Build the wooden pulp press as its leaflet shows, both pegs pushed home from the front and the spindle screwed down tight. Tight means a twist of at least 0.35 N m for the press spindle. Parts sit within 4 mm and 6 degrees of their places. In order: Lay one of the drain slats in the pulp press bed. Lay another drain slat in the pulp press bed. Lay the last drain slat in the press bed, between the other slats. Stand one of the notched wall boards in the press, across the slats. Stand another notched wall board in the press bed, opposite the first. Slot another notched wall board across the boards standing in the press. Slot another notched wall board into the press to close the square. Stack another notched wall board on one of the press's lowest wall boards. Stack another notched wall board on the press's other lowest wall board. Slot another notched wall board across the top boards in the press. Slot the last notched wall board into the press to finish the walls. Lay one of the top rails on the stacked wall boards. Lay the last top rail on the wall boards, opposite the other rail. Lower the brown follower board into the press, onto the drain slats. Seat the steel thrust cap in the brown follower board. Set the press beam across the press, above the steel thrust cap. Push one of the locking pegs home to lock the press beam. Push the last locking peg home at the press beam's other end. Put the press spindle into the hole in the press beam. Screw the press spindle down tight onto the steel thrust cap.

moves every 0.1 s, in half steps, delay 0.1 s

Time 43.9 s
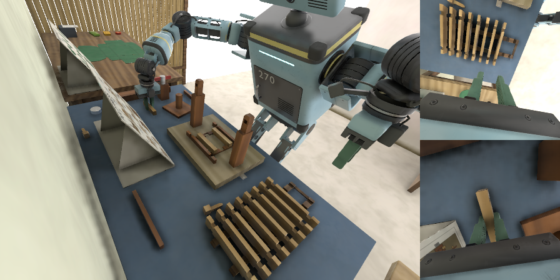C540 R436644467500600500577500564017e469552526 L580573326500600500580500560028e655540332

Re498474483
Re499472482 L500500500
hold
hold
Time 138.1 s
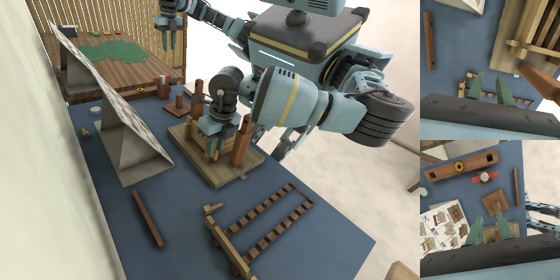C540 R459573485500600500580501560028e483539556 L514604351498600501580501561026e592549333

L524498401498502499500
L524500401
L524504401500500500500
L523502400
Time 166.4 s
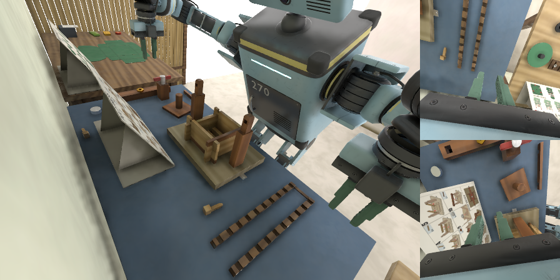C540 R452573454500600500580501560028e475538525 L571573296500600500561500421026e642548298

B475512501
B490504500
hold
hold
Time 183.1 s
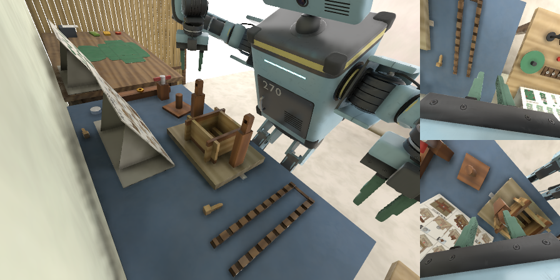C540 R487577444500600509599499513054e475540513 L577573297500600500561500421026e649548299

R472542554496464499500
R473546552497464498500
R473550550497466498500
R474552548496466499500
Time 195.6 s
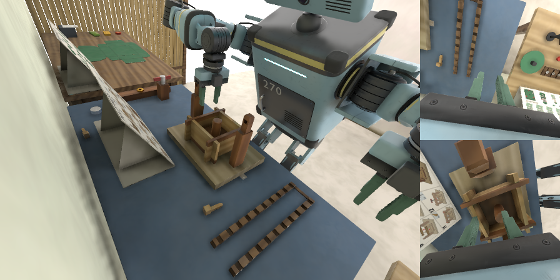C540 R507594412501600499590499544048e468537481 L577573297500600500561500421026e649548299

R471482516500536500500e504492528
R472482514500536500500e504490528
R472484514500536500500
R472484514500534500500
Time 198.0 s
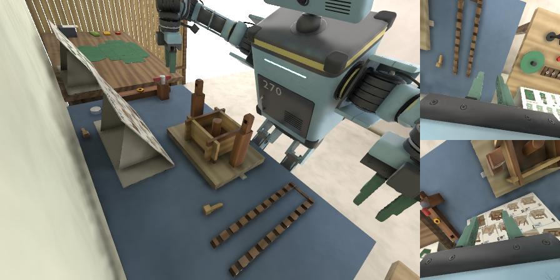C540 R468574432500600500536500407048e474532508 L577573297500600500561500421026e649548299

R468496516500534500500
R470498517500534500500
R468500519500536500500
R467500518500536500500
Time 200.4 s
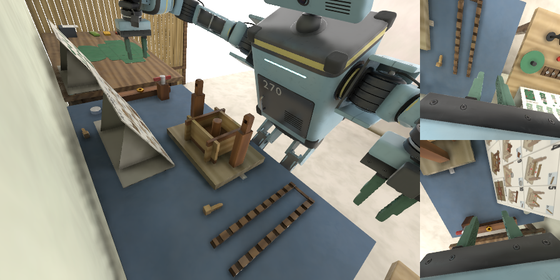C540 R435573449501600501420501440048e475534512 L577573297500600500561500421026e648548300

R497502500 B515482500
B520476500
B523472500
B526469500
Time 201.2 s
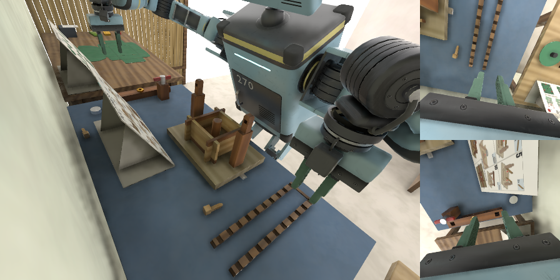C540 R404574456501600501420501440048e444534520 L546573305500600500561499421026e618548307

B516481500
B511487500
hold
hold
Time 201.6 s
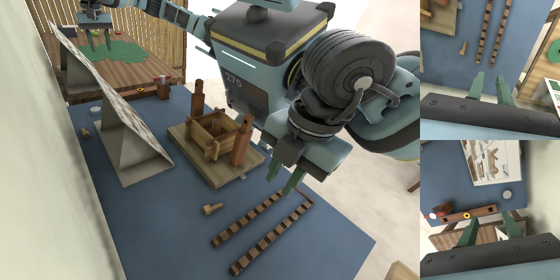C540 R396574458502600501420502440048e437534521 L538573307501600500561499421026e610548309

hold
hold
hold
hold
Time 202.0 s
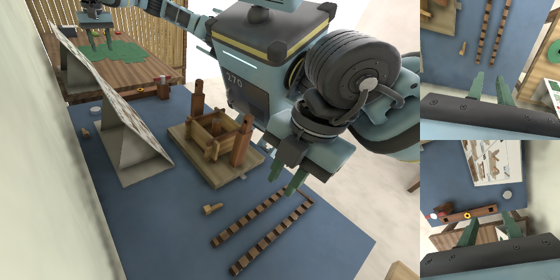C540 R397574458501600501420501440048e437534521 L539573306500600500561500421026e611548309

hold
hold
R472512491500500500518
R445530483
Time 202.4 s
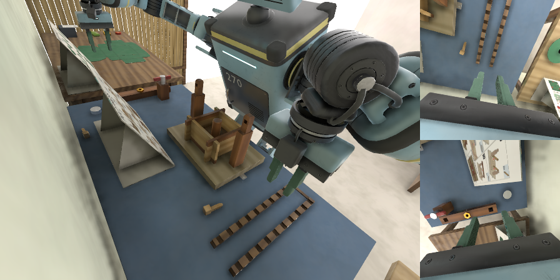C540 R394574457501600500420501440051e436534520 L539573307500600500561500421026e611548309

R439556481
R445578483
R454592488
R463598490
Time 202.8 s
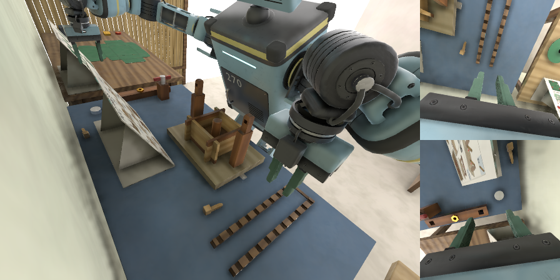C540 R382590453502600501420502440066e432539511 L539573306500600500561499421026e611548309

R469600492
R473604492e491532476
R476602495
R479600494
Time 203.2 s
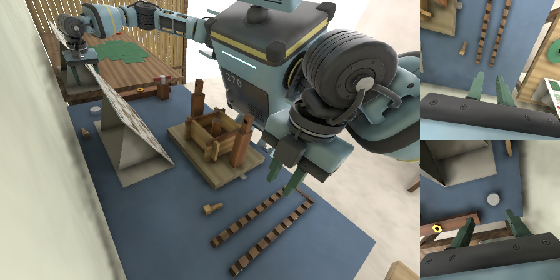C540 R376613451502600501420502440066e430547505 L539573306500600500561499421026e611548309

R481602496500500503500
R484598495
R490580497
R496560499
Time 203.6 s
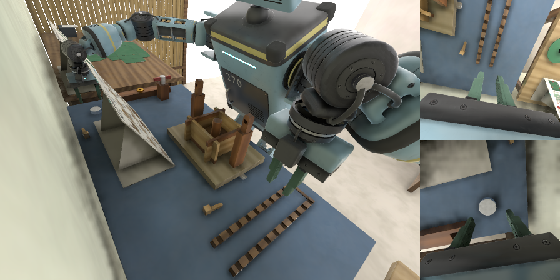C540 R373634451501600501420501440066e429557499 L539573306500600500561499421026e611548309

R500530500
R500508500
hold
R500500500
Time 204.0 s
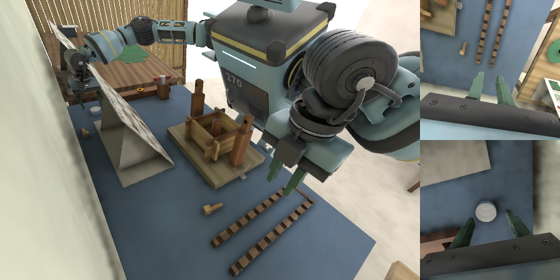C540 R373638450501600501420501440066e429559498 L539573306500600500561499421026e611548309

R503502500
R511512498
R517524498
R511530498
R503528500
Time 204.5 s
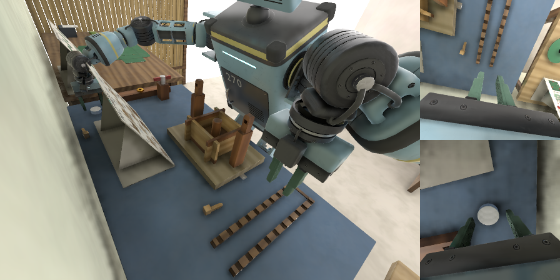C540 R375641450501600501420501440066e429561498 L539573307500600500561500421026e611548309

R501518498
hold
hold
hold
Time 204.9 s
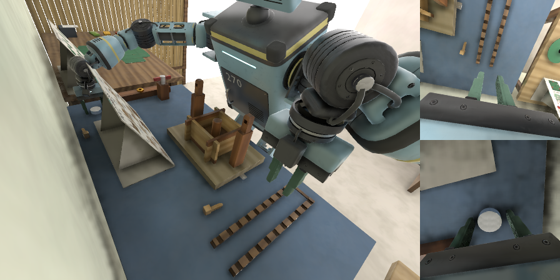C540 R375644450501600501420501440066e429562498 L539573306500600500561499421026e611548309

R499500502500500500460
R500500500500500500460
R500500500500500500460
R500500500500500500460
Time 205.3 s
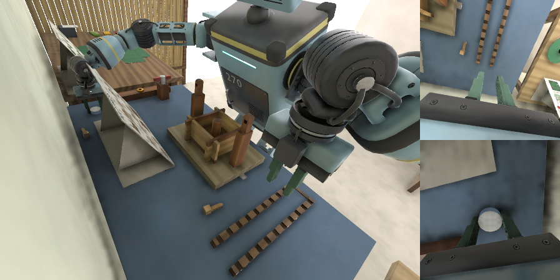C540 R375644450501600501420501440045e429562498 L539573306500600500561499421026e611548309

R500500500500500500490
R500500500500500500490
R500500500500500500490
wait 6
R500464500
R500426500500498500500
R500402500500492500500
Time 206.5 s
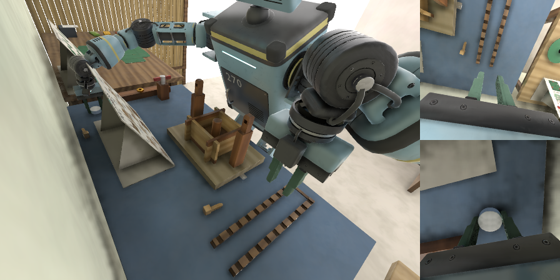C540 R375639450500600501420501440045e429558500 L539573306500600500561499421026e611548309

R503396500500488500500e501448518
R500390500500486500500
R500390500501486498500
R500394500500486497500
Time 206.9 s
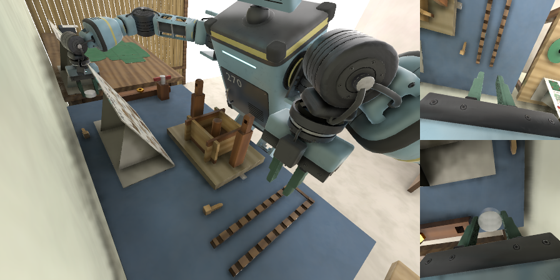C540 R375616450500600501426500432045e430548504 L539573306500600500561500421026e611548309

R500392500498486499500
R502392501500486500500
R502392497500486500500
R510396490500488500500
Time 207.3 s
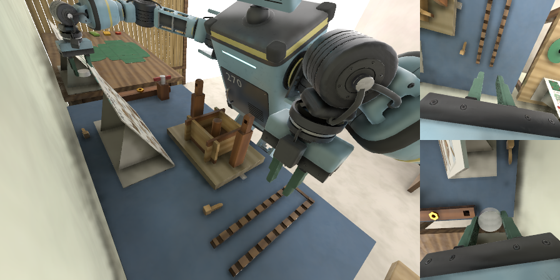C540 R375592450500600500434500425045e431539504 L539573307500600500561499421026e611548309

R522404484500488500500e507458490
R548434466501486498500e510464497
R573464447501486498500
R583486440500486500500
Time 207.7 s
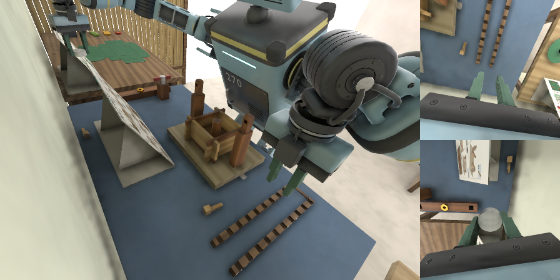C540 R383574444501600501442501418045e432531503 L539573307500600500561499421026e611547309

R587496438500486500500
R587500438500486500500
R587500438498486499500
R588500436500486497500e500488473
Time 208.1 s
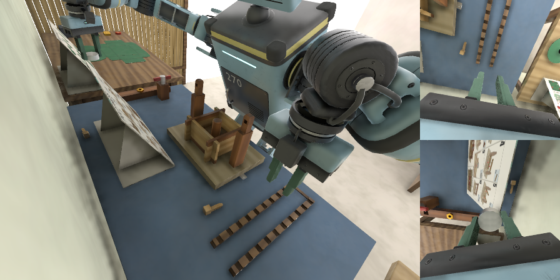C540 R402573431500600501451501413045e432530500 L539573307500600500561499421026e611548309

R589500435500486497500e502480464
R588500436500488500500e501484458
R588500436500488500500e502486454
R588500436498486499500
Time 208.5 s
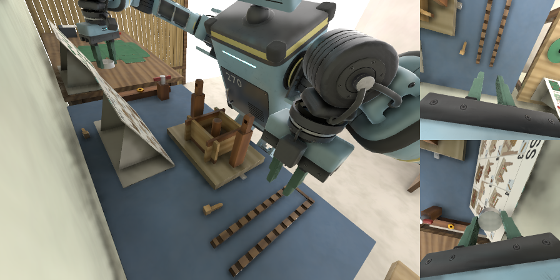C540 R422573417500600501460501408045e432526491 L539573306500600500561499421026e611548309

R587498438498486499500
R587500438500486500500
R587500438500486500500
R587498438498486499500
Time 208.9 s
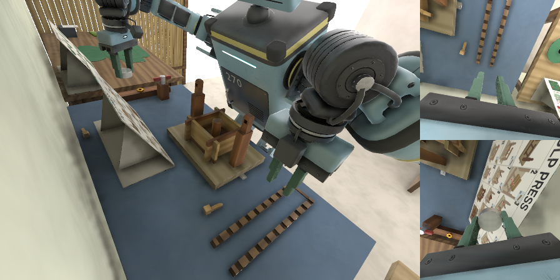C540 R442573403500600501471501404045e434524477 L539573307500600500561499421026e611548309

R587500438498486499500
R588500436500486500500e528484423
R587500438500486500500e533484422
R584498438500488500500e534490428
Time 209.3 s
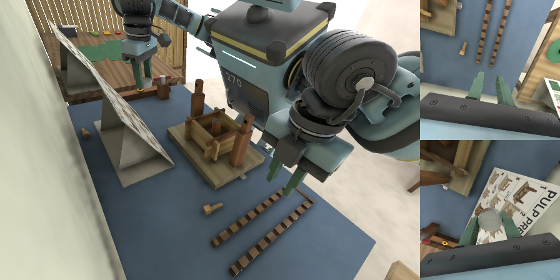C540 R462573389500600501481501402045e440521461 L539573307500600500561499421026e611548309

R582498441498488499500e537494428
R569498452e535494441
R548500466
R523500482
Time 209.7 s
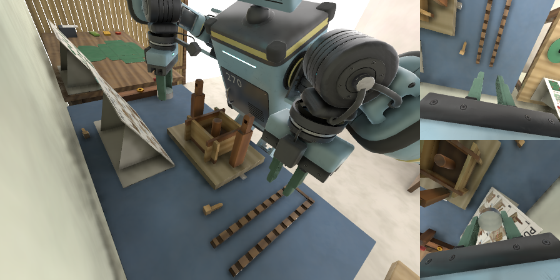C540 R478573378501600501488501401045e447520447 L539573306500600500561499421026e611548309

R506500495
hold
hold
B499500500
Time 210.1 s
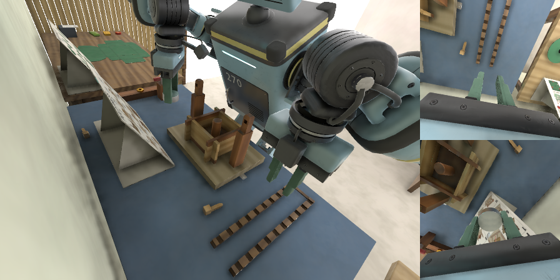C540 R480573376501600500488500401045e448520447 L539573307500600500561499421026e611548309

B492500500
B480500500
B466500500
R508494506 B453500500
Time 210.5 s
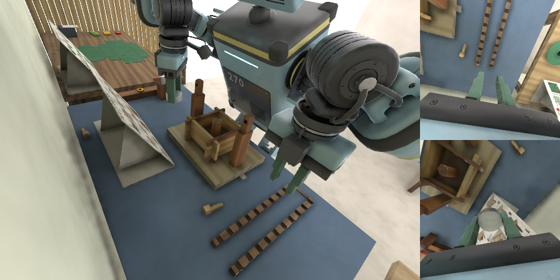C540 R485574381501600501488501401045e454520452 L544573311501600500561499421026e617548313

B445501499
B442501499
B443500500
B447500500
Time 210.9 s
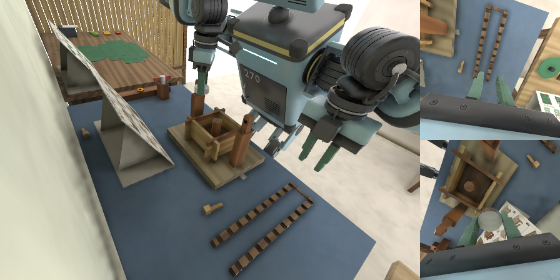C540 R507573396501600500487500401045e475520467 L565573326500600500561500421026e637548328

B455500499
B467500499
B480500500
hold
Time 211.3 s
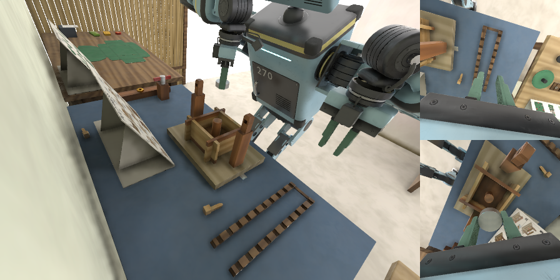C540 R520573406500600500487500401045e487520476 L578573336500600499561499421026e650548338

hold
hold
hold
hold
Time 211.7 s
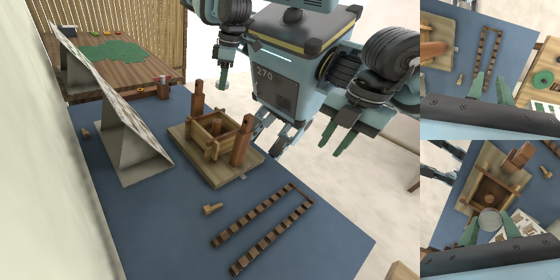C540 R518573405501600501487501401045e487520476 L577573335500600500561499421026e649548338

hold
hold
hold
hold
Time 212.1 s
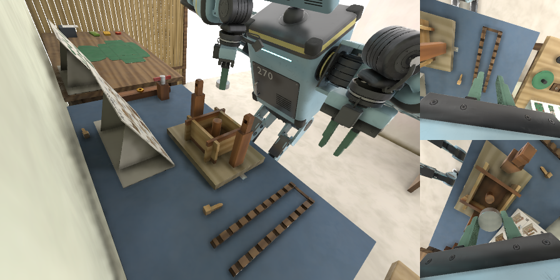C540 R519573406501600500487501401045e487520476 L577573336500600500561499421026e649548338

R502528501
R500560503
R500582503
R500590500
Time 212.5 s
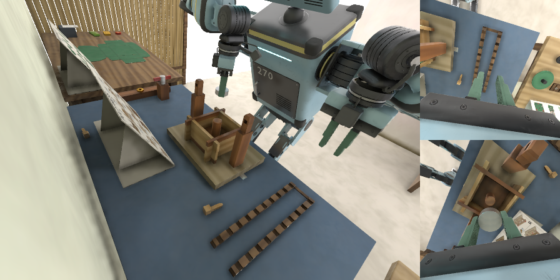C540 R519584406501600501487501401045e485525476 L577573336500600500561499421026e650548338

R500592500
R500584500
R502566501
R502546501
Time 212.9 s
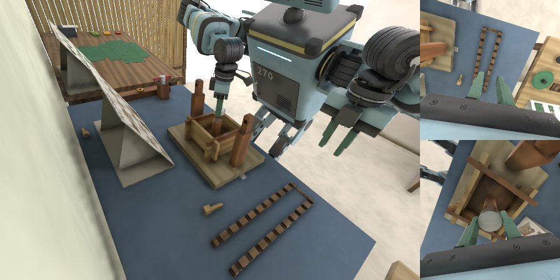C540 R519604406501600500487501401045e483534473 L577573336500600500561499421026e650548338

R500522500
R500506500
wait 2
R500502500
R501506498
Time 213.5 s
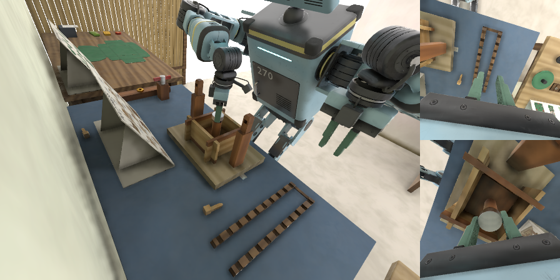C540 R519606406501600500487500401045e483536473 L578573336500600500561499421026e650548338

R502508497
R502508497
R501510498
R500512500
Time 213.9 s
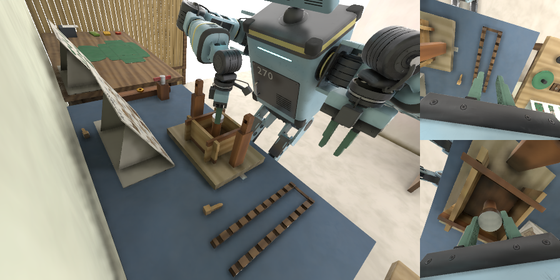C540 R520608406501600500487500401045e483537472 L578573336500600500561499421026e650548338

R500512500
R500510500
R500510500
R500510500
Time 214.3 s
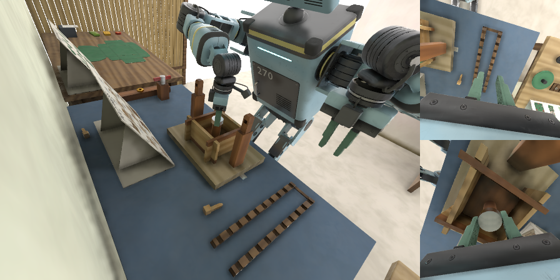C540 R519611406501600500487501401045e483539472 L578573336500600500561499421026e650548338

R500508500
R500500500
hold
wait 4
R500500500500500500515
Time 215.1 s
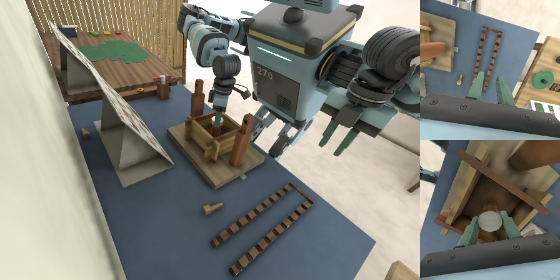C540 R519611406501600500487501401046e483539472 L578573336500600500561499421026e650548338

hold
hold
hold
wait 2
R500466500500498500510
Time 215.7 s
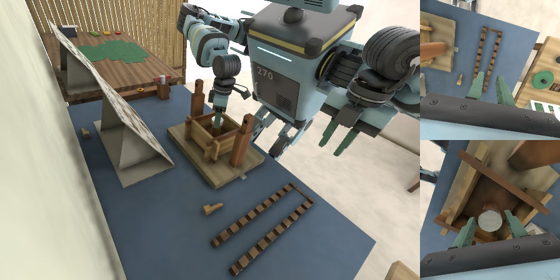C540 R519611406501600500487501401060e483539472 L578573336500600500561499421026e650548338

R496428502
R490406510500494500500
R481404518500488500500
R467408530500484500500
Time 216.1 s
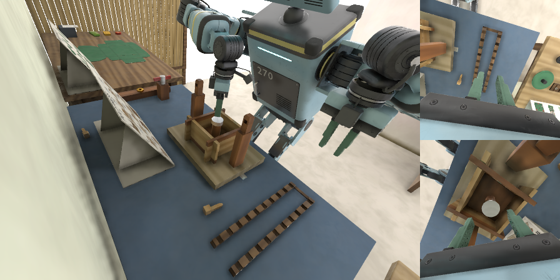C540 R517593408501600500493500400070e483530477 L578573336500600500561500421026e650548338

R453418542502484501500
R440436553503486500500
R430454563501486498500
R424474568500486500500
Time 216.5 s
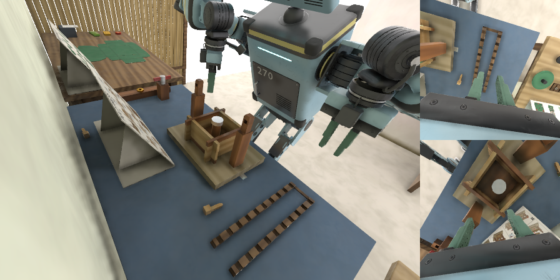C540 R504578419501600500504500400070e477525492 L578573336500600500561500421026e650548338

R423488570500486500500
R423498570502486501500e479508582
R422506571502484501500e483510582
R422512571500484500500
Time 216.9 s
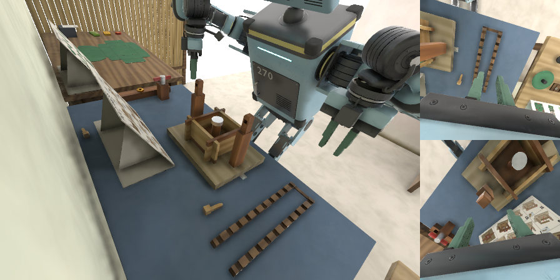C540 R487577435500600500516500401070e472527510 L578573336500600500561500421026e650548338

R420518570500486500500
R423524570502486501500
R423528570502486501500
R424532568500486500500
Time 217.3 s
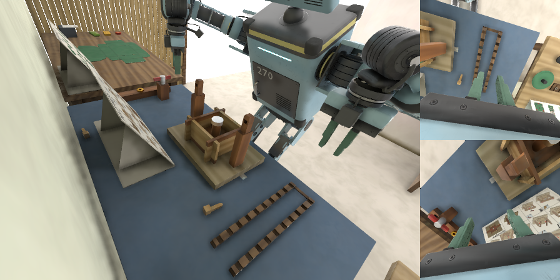C540 R470582450500600500527500404070e470534527 L578573336500600500561500421026e650548338

R425536566500486500500
R426540565502486501500e506520552
R428542566502486501500
R428542566500486500500
